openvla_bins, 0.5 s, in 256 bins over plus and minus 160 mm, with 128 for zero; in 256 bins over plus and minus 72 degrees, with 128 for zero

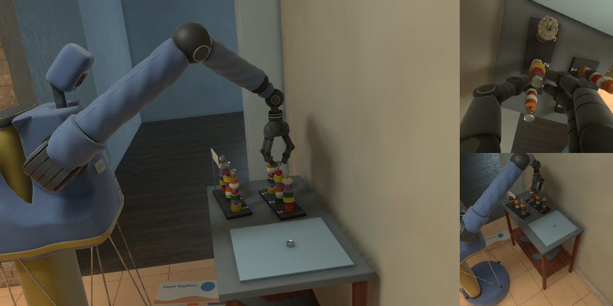R 204 31 1589, 10 95 30, -93 20 -32, 28, tips 0 -26 176, 15 25 178, -15 24 178. Base. Camera 736, -9 -95 -31

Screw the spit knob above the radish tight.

127 127 129 117 28 96 48 128 128 128 128 128 128 128 128 128 128 128 128
